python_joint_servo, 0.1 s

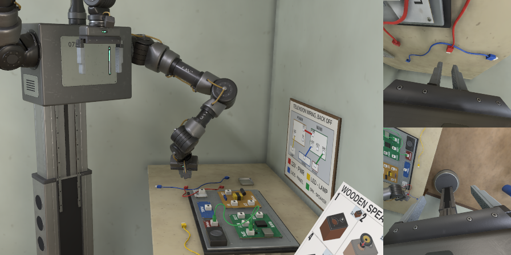R joints 151 14 -118 124 -46 42 -158, 372 -100 545, 0 0 -100, 0 -100 0, 110. L joints 66 31 -135 112 -79 -17 -49, 192 411 66, -42 50 -76, -76 -65 -1, 23. Torso joints 925. Base. Camera 1452 -747 640, -71 67 -21, 68 73 2
right.servo_j([2.629, 0.246, -2.064, 2.168, -0.804, 0.740, -2.754])
right.gripper.move(0.110)
left.servo_j([1.147, 0.547, -2.357, 1.949, -1.371, -0.292, -0.859])
left.gripper.move(0.023)
torso.move(0.925)
base.move(0.000, 0.000, 0.000)

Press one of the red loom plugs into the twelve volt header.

right.servo_j([2.630, 0.245, -2.062, 2.168, -0.803, 0.741, -2.751])
left.servo_j([1.112, 0.416, -2.434, 1.850, -1.383, -0.243, -0.879])
